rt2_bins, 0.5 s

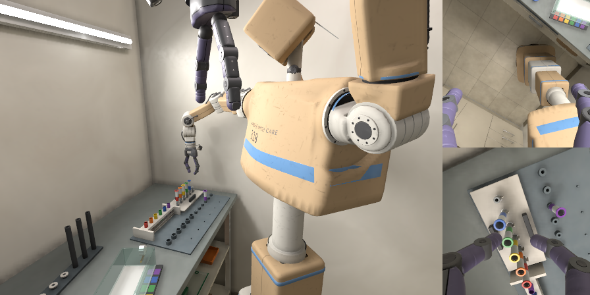R 173 -683 178, -1 1 -100, -47 88 1, 33, tips 0 -25 146, 0 25 146. L 328 243 634, 0 0 -100, 0 -100 0, 126, tips 0 75 146, 0 -74 147. Base. Camera 430 564 646, -32 -91 -25, -94 33 -1

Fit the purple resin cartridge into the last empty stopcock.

0 92 178 97 127 126 128 187 128 128 128 128 128 128 128 128 128 128 128 128 0 128 128 128 128 128 128 128 128 128
